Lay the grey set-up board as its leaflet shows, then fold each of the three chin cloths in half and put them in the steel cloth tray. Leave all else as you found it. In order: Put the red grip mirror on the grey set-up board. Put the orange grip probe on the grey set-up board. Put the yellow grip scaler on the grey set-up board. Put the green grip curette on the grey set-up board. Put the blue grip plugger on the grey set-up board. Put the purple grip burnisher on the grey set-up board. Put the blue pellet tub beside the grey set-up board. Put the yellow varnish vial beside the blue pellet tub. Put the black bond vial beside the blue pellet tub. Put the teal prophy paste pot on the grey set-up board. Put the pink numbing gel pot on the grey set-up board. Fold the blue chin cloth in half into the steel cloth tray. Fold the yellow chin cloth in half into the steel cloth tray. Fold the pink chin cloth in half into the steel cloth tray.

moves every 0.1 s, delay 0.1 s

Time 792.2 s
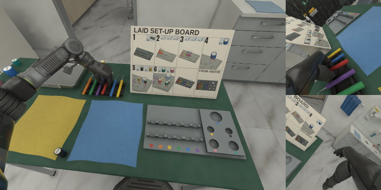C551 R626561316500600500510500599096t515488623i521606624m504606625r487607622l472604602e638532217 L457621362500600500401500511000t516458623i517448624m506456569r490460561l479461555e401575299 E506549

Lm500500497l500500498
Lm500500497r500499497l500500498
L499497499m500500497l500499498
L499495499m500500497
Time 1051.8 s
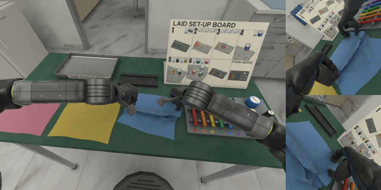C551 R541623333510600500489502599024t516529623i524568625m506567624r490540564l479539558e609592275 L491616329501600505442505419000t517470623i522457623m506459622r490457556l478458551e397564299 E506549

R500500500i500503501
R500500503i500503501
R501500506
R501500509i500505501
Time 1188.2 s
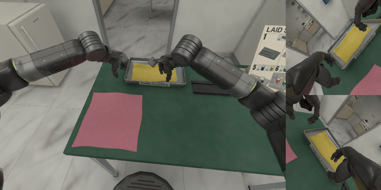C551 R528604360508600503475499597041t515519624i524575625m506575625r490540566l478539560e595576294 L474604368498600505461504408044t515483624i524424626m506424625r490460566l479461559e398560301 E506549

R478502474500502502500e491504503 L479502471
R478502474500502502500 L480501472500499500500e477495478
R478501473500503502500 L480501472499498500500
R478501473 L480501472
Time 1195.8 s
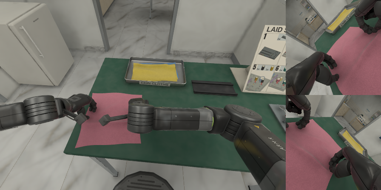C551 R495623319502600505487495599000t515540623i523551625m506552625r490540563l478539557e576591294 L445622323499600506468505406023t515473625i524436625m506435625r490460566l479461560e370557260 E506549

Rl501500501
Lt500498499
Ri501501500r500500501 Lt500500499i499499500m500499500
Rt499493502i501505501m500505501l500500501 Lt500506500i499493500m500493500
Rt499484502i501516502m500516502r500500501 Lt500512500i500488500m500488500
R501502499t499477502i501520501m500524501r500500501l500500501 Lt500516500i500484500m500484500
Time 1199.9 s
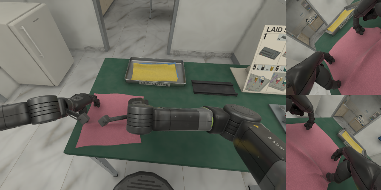C551 R495623319502600506488495599049t515515625i523578625m506579625r490541566l479539559e575591295 L447623324499600506467505406065t514493624i524413625m506413626r490460566l479461560e371558262 E506549

Rt500493500 L501504499t502501500
Lt503502500
hold
Lt504502501
hold
Lt505502501
R501504499
R501504500 L501504500
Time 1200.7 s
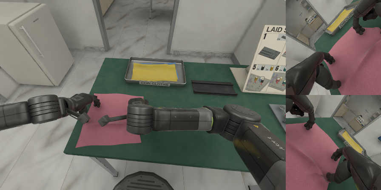C551 R495623319502600506488495599049t515515624i523578625m506579625r490541566l479539559e575591295 L447623324498600505467504406065t513493625i524413625m506413626r490460566l479461560e371558263 E506549

R502504501t500494500 L501504501t505503500
R502504502 L501504502
R502504503 L501504503t505502500
R502504503t500497500 L501503503t505501500
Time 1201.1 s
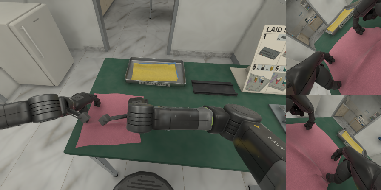C551 R495623320502600505487495599052t515512624i523578625m506579625r490541566l479539559e576591295 L447623325498600505467504406068t514495624i524413625m506413626r490460566l479461560e371559263 E506549

R502504504 L501503504t505499500
R503504504t500501500 L502503504t505498500
R503504504 L502503504t504496500
R503504505t499505500 L502503505t504494501
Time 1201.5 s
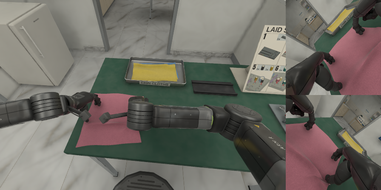C551 R495623321502600505487495599055t516508624i523578625m506579625r490541566l479539559e576591295 L447623326498600505467504406071t515499624i524413625m506413626r490460566l479461560e372559265 E506549

R503504506t499507500 L502503506t504493501
R503504507t499509500 L502503507t504491501
R503504507t498511500 L502503506t504488501
Rt498514500 L502502506t503486501
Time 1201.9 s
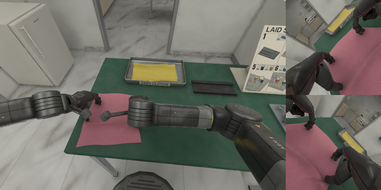C551 R495623323502600505487496599058t516506624i523578625m506579625r490541566l479539559e576590296 L447623328498600505467504406074t516502624i524413625m506413626r490460566l479461560e372559266 E506549

R503503506t498516500 Lt503485500
Rt498518500 Lt502484500
Rt498518499 Lt501484500
Rt498517499 Lt501485500
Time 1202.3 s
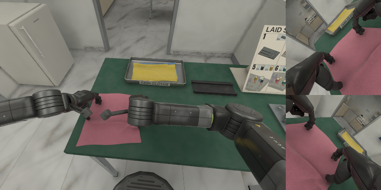C551 R495623324502600505487496599053t515511625i523578625m506579625r490541566l479539559e576590296 L447623329498600505467504406069t517496624i524413625m506413626r490460566l479461560e372560267 E506549

Rt499516499
Lt500487500
hold
R502504504 Lt500488500
Rt500510498 L500503504
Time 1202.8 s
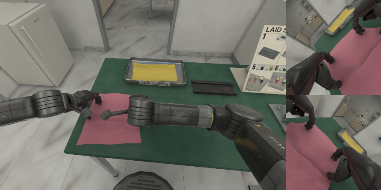C551 R495623324502600505487495599046t514517625i523578625m506579625r490541566l479539559e576590296 L447623329498600505467504406065t516493624i524413625m506413626r490460566l479461560e372560267 E506549

Lt500489500
Rt501508498 Lt499489500
hold
Rt501504500i500497500m500497500 L500503503t499494500i500503500m500503500
Rt501500500i500496500m500495500 Lt499497500i500509500m500509500
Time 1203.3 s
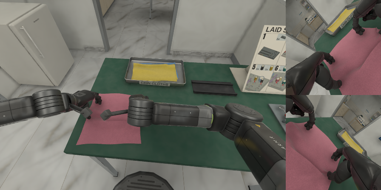C551 R495623324502600505487495599045t514519624i523578625m506579625r490541566l479539559e576590296 L447623329498600505468504406065t517493624i524413625m506413626r490460566l479461560e372560267 E506549

R502503502t501499500i500496500m500495500 L500503502t498498500i500512500m500512500
Ri500496500m500495500 Lt498498500i500512500m500512500
Rt501499500i500496500m500495500 Lt499490500i500501500m500501499
Rt500499501i500496500 Lt500476498i499504499m500505498r500499498l500500498
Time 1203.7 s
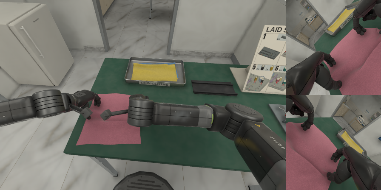C551 R496623324502600505487495599041t515517624i523573625m506572625r490541566l479539559e576590295 L447623329499600505468504406053t516494624i524426625m506426626r490460566l479461560e372560266 E506549

Rt501505500i500499500 Lt501463494i499510497m499510496r500500497
Rt501517498i500494499m500494498r500500498l500500498 Lt502458491i499515497m499514496r500500497l501500497
Rt503530493i499488497m499488495r500500497l501500497 Lt502469490i499515497m500514496r500500497
Rt504537489i498485496m499485494r500500497 Lt500491498i500508499m500508499r500500497l501499498
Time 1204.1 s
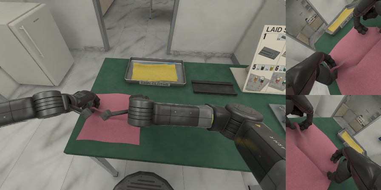C551 R496623323502600505487495599030t514522624i523567624m506566624r490541565l479539558e576590295 L447624329499600505468505406004t518457618i522438623m506437621r490460563l479461557e372560266 E506549

Rt503524492i499488497m499489497r500500497l501501497 Lt499506504i500503501m500502502r500500497l500500498
Rt498479506i502511503m501512505r500500502l500500502 Lt498510505i501500501m500499502r500500497l500500498
Rt498473507i502514503m501516505r500499503l500500502 Lt498509504m500500502r500499497l500500498
Rt498473506i502515503m501514504r500500504l500499502 Lt499507503i501500501l500499498
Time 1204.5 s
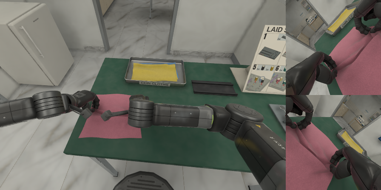C551 R496624324502600506487494599011t516537621i523563624m506563624r490540563l479539557e577590295 L447624329499600506468505406005t516461621i523441624m506440623r490460559l479460554e372560265 E506549

Rt498478503i500506501m500503500l500500502 Lt499505502i500499501m500500501
Rt499481502i500499500 Lt499506502r500499501l500500501
Rt499482502i499496500m500498500 Li500499501m500500501r500499502
R501504496m500499500 L500501498t499506502r500500503l500501503
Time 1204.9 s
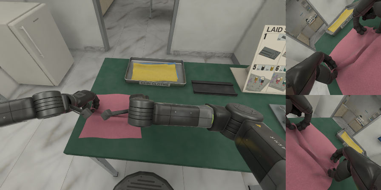C551 R496623324502600506488494599031t515525624i524572626m506570625r490540566l479539559e576590295 L447624329499600506468505406007t516462622i523441624m506440624r490459558l478460553e372560265 E506549

R501504495t499485501i500498500 L500501496r500501503
R501504494 L500501495r500501503l501500502
R501504494t499486501 L500501495l501500502
L500501495r500500502
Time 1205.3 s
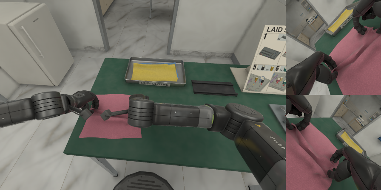C551 R496623324502600506488494599032t515523625i524569626m506569625r490540566l479539560e576590295 L447623328499600506468506406009t515464623i523440625m506440625r490460562l479460556e372559265 E506549

R501504494 L500501495
Rt500488501 L500501495l500500501
R501504494 L500501495r500500501
R501504494 L499501495
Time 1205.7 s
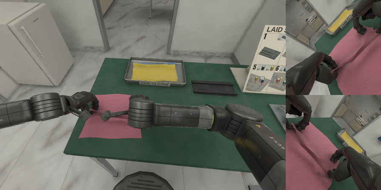C551 R496623323502600506488494599032t514523624i524569626m506569625r490540566l479539560e576590294 L447623327499600506468506406009t515464623i523439625m506440625r490460564l479460558e372559264 E506549

R500504494 L499501495
Rt500489501
R500504495 L500501496
R501504495t501489501
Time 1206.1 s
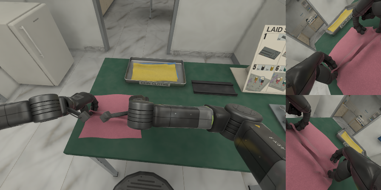C551 R496623322502600506488494599031t514523624i524569626m506569625r490540566l479539560e576590294 L447623326499600506468506406009t515464623i523439625m506440625r490460564l479460558e371559263 E506549

Ll500500501
Rt502489501
Rt502489501
Rt502490501
hold
Rt502490501
Rt503490501
Rt502497501i500495500m500497500 Lt500501501i500503500m500502500
Rt501502500i500494499m500495500 Lt501490497i499508498m500507498r500500499l500500498
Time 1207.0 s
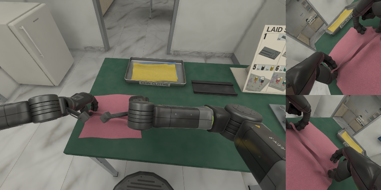C551 R496623322502600506488494599030t514524624i524569626m506569625r490540566l479539560e576591294 L446623325499600506468506406009t515464623i523439625m506441625r490460565l479460559e371559263 E506549

Rt501503500i500493499 Lt503478491i498514495m500512494r500500497
Rt501503500i500494500m500495500 Lt504472486i497518492m499515492l501500497
Rm500495500 Li497515494r500500497
Rt501503500i500495500m500495500 Lr500500497l501499498
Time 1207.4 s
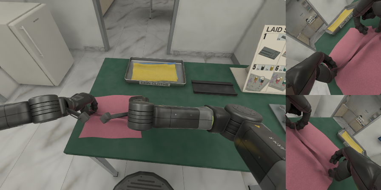C551 R496623321502600506487495599020t514527624i524561625m506563625r490540566l479539560e576591295 L446624325499600506468505406000t516457621i523445624m505447623r491460562l479460556e371559263 E506549

Rt501504501i500494500m500495500 Lm501511495l500500498
Ri500494500m500495500 L500501500t503477488i498516493r499500497l500500498
Rt501505500i499494500m500495500 Lt503476488m500512494l500500498
Rt502507500i499494500m500495500 Li498517493r500499498l500499498
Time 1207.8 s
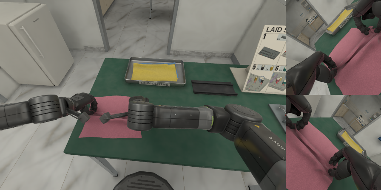C551 R495623321502600506487495599012t513529625i524554626m506557625r490540566l479539560e576591295 L447623325499600506467505406000t517457621i522444625m506448623r490460558l479460554e371559263 E506549

Rt502508500i500494499m500495500 Ll500499498
Rt502509499i500495498m500494499
Rt502511499i500497499m500494500 Lr499499499l500499499
Rt502506499m500495500 Lt504475487
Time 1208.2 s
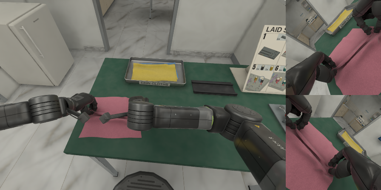C551 R495623321502600506487495599004t513530626i524548625m506551625r490540566l479539560e576591295 L447623325499600506467506406000t516457621i521444625m503449622r490459557l478459551e371559263 E506549

Rt503515496i499497499m500497498r500500499 Lr500499499
Rt504529490i496490496m499490494r500500497l500500498 Lr500498499
Rt506540482i494485492m498485490 Lm502511494
Rt506540480i494485492m497484490r500500497l501500497
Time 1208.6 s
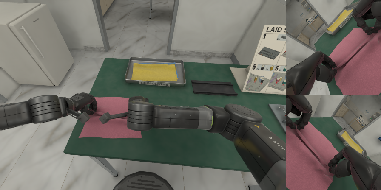C551 R495623321502600506487495599000t514535625i523546624m508549625r490540564l479539558e576591295 L447623325499600506467506406000t516456621i521444625m503449623r490457556l478458551e371559263 E506549

Rr500500497
Rt506538481r500500497l501501497
Rr500500497 Li498518493
Rr500500497l500500498
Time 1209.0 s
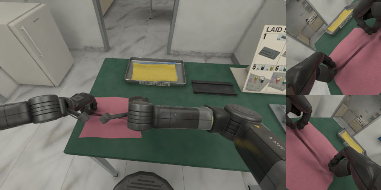C551 R495623321502600506487494599000t514537625i523544624m506549625r490540561l479540555e576591295 L447623325499600506467506406000t516456621i521444625m505449623r490457556l478458551e371559263 E506549

Rl500500498
Rr500501497l500500498 Li501519492m500512494
Rl500501498 Lt504474487
hold
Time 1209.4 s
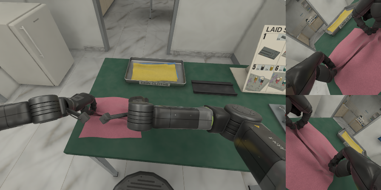C551 R495623321502600506487494599000t514537625i523544624m506549625r491541558l479540552e576591295 L447623325499600506467506406000t517457622i518444625m506450623r490457556l478458551e371559263 E506549

Rr499501499l500501499 Lt502472486m498512493
Rl500501499 Li501519492
Rr499502499
Li501520491
hold
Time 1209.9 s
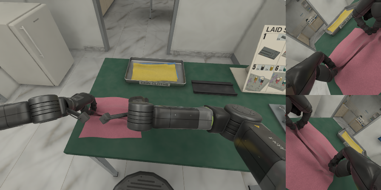C551 R495623321502600506487494599000t514537625i523544624m506549625r490543556l478542551e576591295 L447623325499600506467506406000t518457622i520444626m506450624r490457556l478458551e371559263 E506549

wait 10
R502503501 L500501500
R502502501 L500500500
R502499501 L501498501
R501496500 L501495501
R501494500 L501493501
R501493500 L501492501
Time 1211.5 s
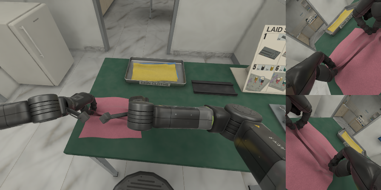C551 R496622321503600506487495599000t514538625i523544624m506549625r490543556l478542551e576591295 L447623325499600506467505406000t518457622i520444626m506450624r490457556l478458551e371558263 E506549

R501492500i494487493 L502491501t501472485
R500492500 L502491501
R500492500 L502492501
R501492500e499494504 L501493501
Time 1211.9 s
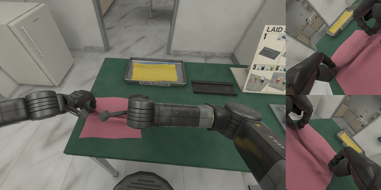C551 R495620321503600506487495599000t514538625i523544624m506549625r490543556l478542551e575590295 L447619326499600506468505406000t518457622i520444626m506450624r490457556l478458551e371558263 E506549

R501492500 L502492500
R501493500 L502492500
R500493500 L501493501
R500494500 L501495501
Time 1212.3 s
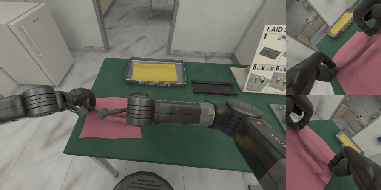C551 R495617321503600506487495599000t514538625i523544624m506549625r490543556l478542551e575587296 L447616326499600506468505406000t518457622i520444626m506450624r490457556l478458551e371557263 E506549

R500496500 L501496500
R501497500 L501497500
hold
hold
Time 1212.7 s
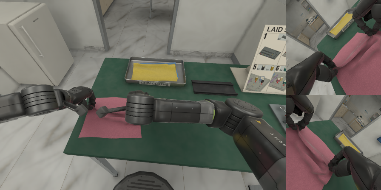C551 R495615322503600506487494599000t514538625i523544624m506549625r490543556l478542551e575587297 L447615326499600506467505406000t518457622i520444626m506450624r490457556l478458551e371557263 E506549

L501499499
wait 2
R501498500 L501497500
R501495500 L501495501
R501491501 L501491501
